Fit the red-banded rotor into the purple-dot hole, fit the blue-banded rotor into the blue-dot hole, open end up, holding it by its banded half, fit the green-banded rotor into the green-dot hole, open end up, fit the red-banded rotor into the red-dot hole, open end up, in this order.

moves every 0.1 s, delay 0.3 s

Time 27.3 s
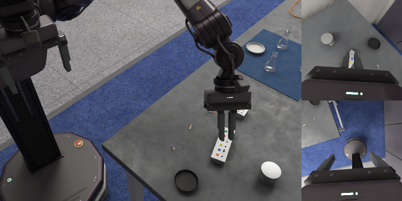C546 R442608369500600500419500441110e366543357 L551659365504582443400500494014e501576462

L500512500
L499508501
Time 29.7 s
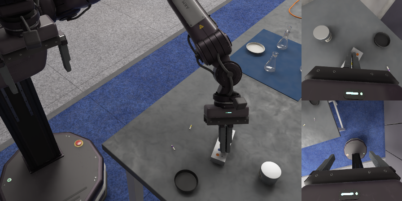C546 R442608369500600500419500441110e366543357 L553672365503582443400500494003e504582459

L498495500
L498492500
L498491500
L499491501
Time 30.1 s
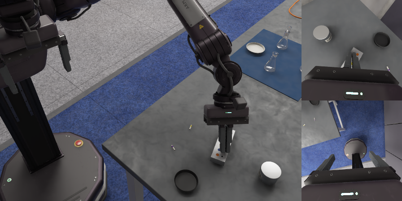C546 R442608369500600500419500441110e366543357 L553672365503582443400500495003e504582459

L500492503
L502494508
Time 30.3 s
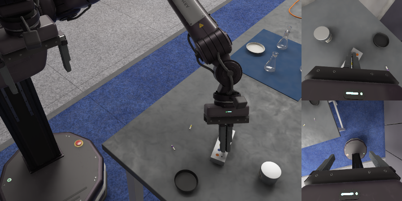C546 R442608368500600500419500441110e366543357 L553670364503582443400500495003e503581459

L504495512
L506497515
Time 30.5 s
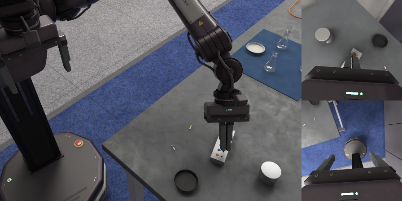C546 R442608369500600500419500441110e366543357 L553669364503582443400500495003e503581460

L506500516
L505501512
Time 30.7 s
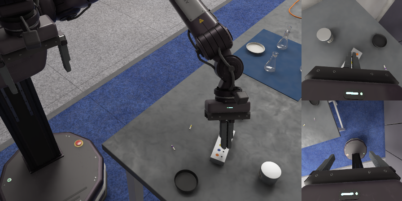C546 R442608368500600500419500441110e366543357 L553668366503582443400500494003e503580461

L502502507
L500503503
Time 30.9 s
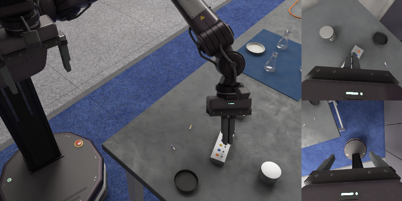C546 R442608369500600500419500441110e366543357 L555667369503582443400500495003e503580463

L498504501
L498502500
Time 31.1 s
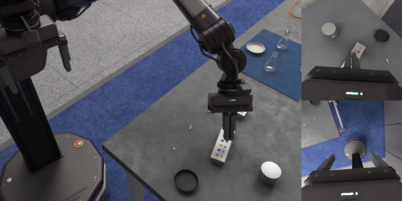C546 R442608369500600500419500441110e366543357 L556668372503582443400500495003e503581465

hold
hold
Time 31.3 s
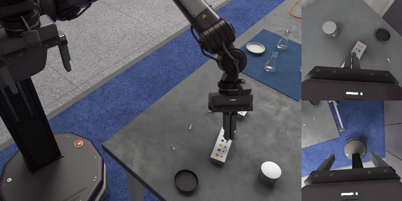C546 R442608369500600500419500441110e366543357 L557669373503582443400500495003e503581465

hold
hold
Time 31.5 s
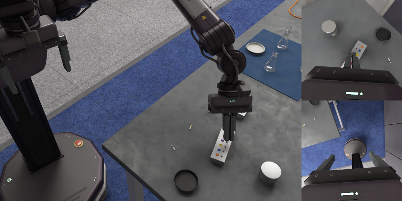C546 R442608368500600500419500441110e366543357 L556670373503582443400500495003e503582465

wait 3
L498501501
L498503500
L498502500
hold
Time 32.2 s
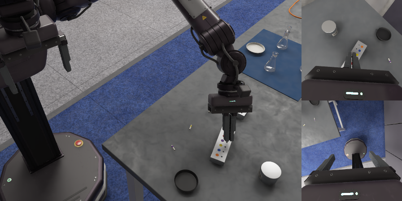C546 R442608369500600500419500441110e366543357 L556669373503582443400500495003e503582465

hold
L498499501
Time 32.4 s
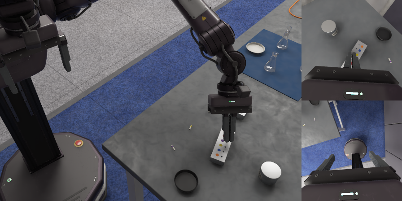C546 R442608369500600500419500441110e366543357 L556670373503582443400500494003e503582465

L498501501
L499503501
L499502500
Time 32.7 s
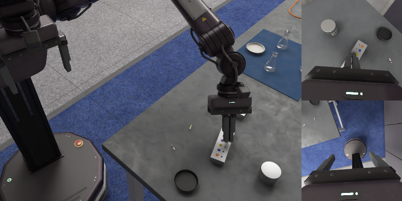C546 R442608369500600500419500441110e366543357 L556671373503582443400500494003e503582464

L499501500
hold
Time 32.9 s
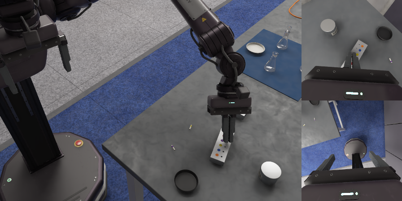C546 R442608369500600500419500441110e366543357 L556671373503582443400500495003e503582465

hold
L498499501500500499511
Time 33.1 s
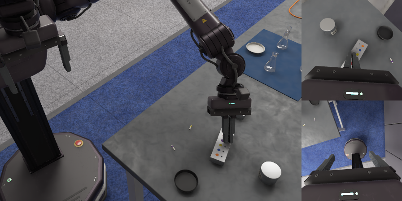C546 R442608369500600500419500441110e366543357 L556672373503582443400500495003e503583464

hold
hold
hold
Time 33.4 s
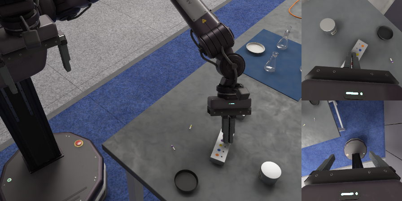C546 R442608369500600500419500441110e366543357 L556672373503582443400500495003e503583464

L499499500
L499499500
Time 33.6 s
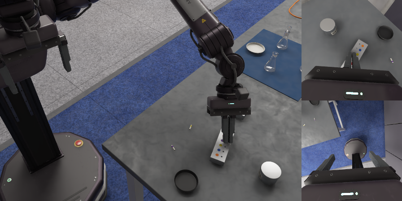C546 R442608368500600500419500441110e366543357 L556672373504582443400500495003e503583465

hold
hold
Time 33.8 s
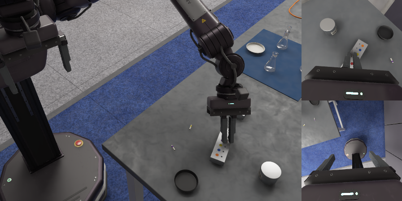C546 R442608369500600500419500441110e366543357 L556672373503582443400500495014e503583465

hold
hold
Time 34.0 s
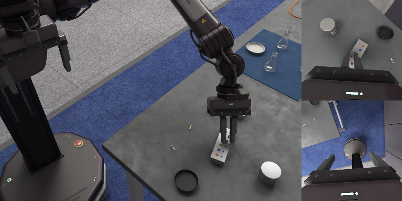C546 R442608369500600500419500441110e366543357 L556672373503582443400500495014e503583464

hold
L499498500
hold
L499498501
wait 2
L498495500
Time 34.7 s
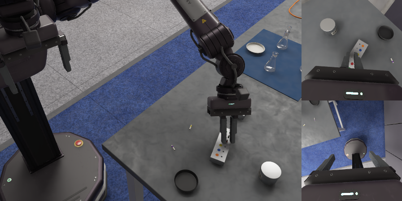C546 R442608369500600500419500441110e366543357 L556672373503582443400500495014e503583464

L498492501
L500490504
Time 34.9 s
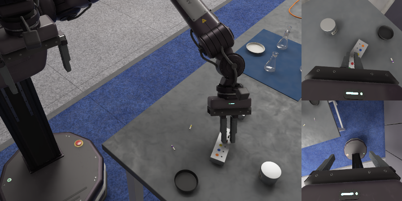C546 R442608369500600500419500441110e366543357 L557672373503582443400500495014e503583464

L502490509
L505494514e499498503
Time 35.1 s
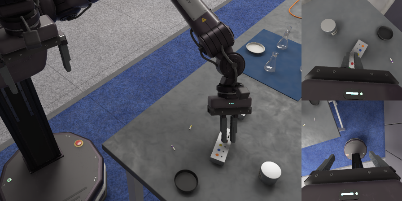C546 R442608369500600500419500441110e366543357 L556671373504582443400501495014e503582465

L507499517e499499503
L505499513
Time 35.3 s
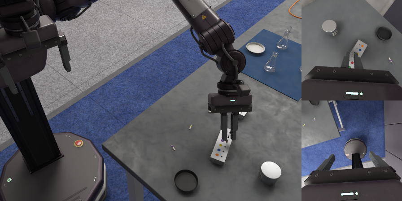C546 R442608368500600500419500441110e366543357 L557669374504582443400501495014e503582465

L502499508
L501499504
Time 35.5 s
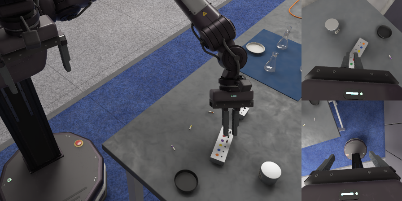C546 R442608369500600500419500441110e366543357 L558668377504582443400501495014e502581467

L500499503
hold
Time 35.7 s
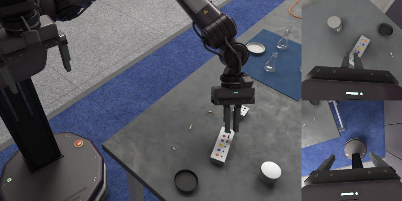C546 R442608369500600500419500441110e366543357 L560668380503582443400500495014e502581468

hold
hold
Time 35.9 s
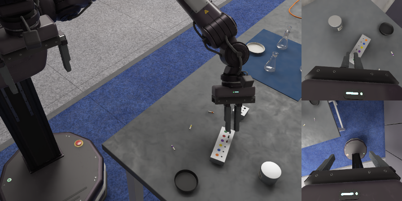C546 R442608369500600500419500441110e366543357 L560668380504582443400501495014e502581469

L498501500
L498504500
L499506500
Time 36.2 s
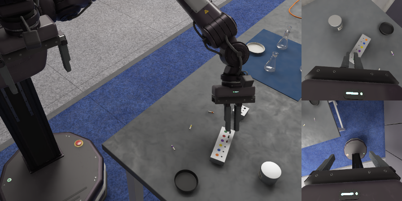C546 R442608369500600500419500441110e366543357 L560669381503582443400500495014e502581469

L499506501
L498503501
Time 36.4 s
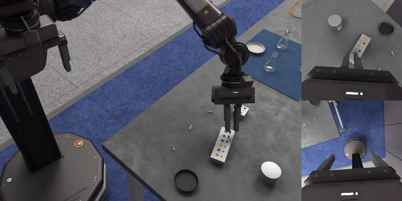C546 R442608369500600500419500441110e366543357 L560669381503582443400500495014e502581469

L498501501
hold
